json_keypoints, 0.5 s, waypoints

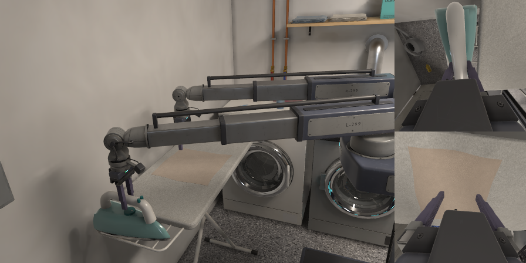R 800 66 975, 0 0 -100, 0 -100 0, 80. L 773 542 975, 0 0 -100, 1 -100 0, 29. Camera 137 1220 1596, 42 -82 -39, -90 -43 -8
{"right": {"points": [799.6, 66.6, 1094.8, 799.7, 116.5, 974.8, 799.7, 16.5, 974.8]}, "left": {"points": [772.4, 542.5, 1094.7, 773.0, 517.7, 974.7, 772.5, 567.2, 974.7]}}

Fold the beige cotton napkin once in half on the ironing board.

{"right": {"points": [800.1, 67.1, 1094.5, 800.2, 117.0, 974.5, 800.2, 17.0, 974.6]}, "left": {"points": [772.1, 544.3, 1094.2, 773.0, 494.4, 974.2, 771.9, 594.4, 974.3]}}
